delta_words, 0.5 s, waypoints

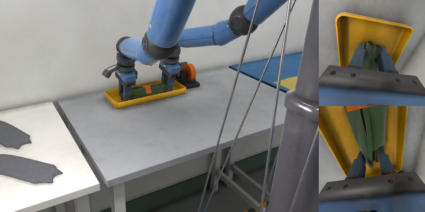R 33 549 1326, -10 98 18, -48 -21 85, 34. L -144 549 1227, -10 98 18, -48 -21 85, 34. Base. Camera 574, 0 44 90, 100 0 0

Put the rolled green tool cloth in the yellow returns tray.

R right 23 up 67 near 28 L right 11 up 67 near 35 tipaway 0 B500500500
